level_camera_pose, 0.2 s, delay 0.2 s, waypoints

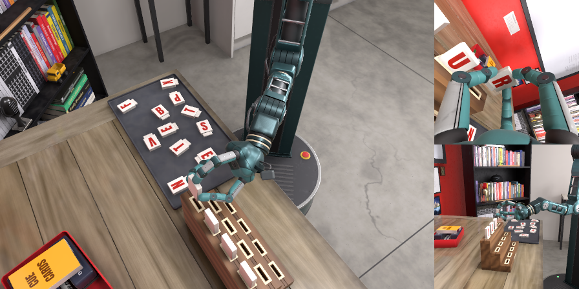R -47 620 369, -85 -1 -53, -44 -54 71, 35, tips 0 -28 152, 17 10 149, -26 15 152. Base. Camera 1587, -1 79 61, 100 1 0
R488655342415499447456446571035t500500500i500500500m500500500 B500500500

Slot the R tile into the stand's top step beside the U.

R488661342415501447454450573021t500527487i483489490m532477479
